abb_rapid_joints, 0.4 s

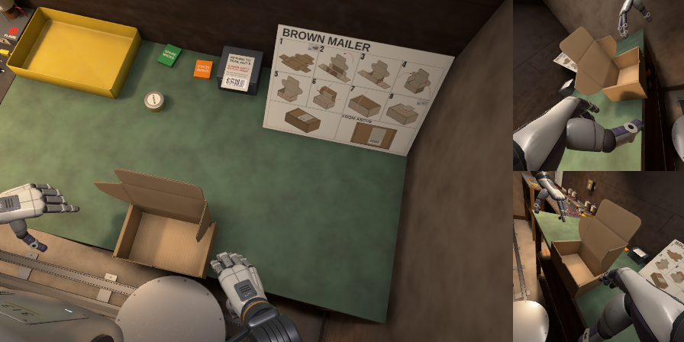R joints -66 64 9 138 48 -20 1, 218 -227 1018, -6 24 -97, 81 58 9, 96, tips 15 -12 123, 21 106 124, 4 107 125, -13 106 122, -28 104 102. L joints -43 51 -1 134 56 -37 -30, 273 212 1004, 9 -12 -99, -61 78 -15, 52, tips 84 -16 103, 21 -100 126, 4 -68 125, -12 -68 121, -28 -70 109. Torso joints 925. Base. Camera 208 -292 1871, 32 7 -94, 25 -97 1
T_ROB_R: MoveAbsJ [-66.5,64.3,9.0,137.8,47.9,-20.3,1.0], vmax, fine, tool0;
T_ROB_R: g_MoveTo 96.0;
T_ROB_R: Set_thumb [15.4,-12.0,123.0];
T_ROB_R: Set_index [21.1,105.9,123.8];
T_ROB_R: Set_middle [3.9,106.5,125.2];
T_ROB_R: Set_ring [-12.6,106.4,121.9];
T_ROB_R: Set_little [-27.8,104.2,102.3];
T_ROB_L: MoveAbsJ [-43.0,51.3,-1.2,134.0,55.7,-37.3,-29.9], vmax, fine, tool0;
T_ROB_L: g_MoveTo 52.5;
T_ROB_L: Set_thumb [83.9,-16.3,102.9];
T_ROB_L: Set_index [20.9,-100.0,125.8];
T_ROB_L: Set_middle [3.8,-67.6,125.4];
T_ROB_L: Set_ring [-12.4,-67.8,121.4];
T_ROB_L: Set_little [-27.7,-69.7,108.9];
Set_torso [925.2];
Set_base [0.0,0.0,0.0];

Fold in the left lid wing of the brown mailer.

T_ROB_R: MoveAbsJ [-62.8,65.4,16.0,133.7,81.9,-26.9,-19.1], vmax, fine, tool0;
T_ROB_R: Set_thumb [15.2,-11.7,123.3];
T_ROB_R: Set_index [21.1,106.0,123.8];
T_ROB_R: Set_middle [4.2,107.0,125.3];
T_ROB_R: Set_ring [-12.4,105.7,122.1];
T_ROB_R: Set_little [-27.7,104.3,102.5];
T_ROB_L: MoveAbsJ [-41.5,41.4,-1.2,134.5,45.0,-40.8,-22.8], vmax, fine, tool0;
T_ROB_L: g_MoveTo 52.3;
T_ROB_L: Set_thumb [84.2,-16.5,103.5];
T_ROB_L: Set_middle [3.8,-67.9,125.3];
T_ROB_L: Set_ring [-11.9,-67.8,121.6];
T_ROB_L: Set_little [-27.1,-69.9,108.9];
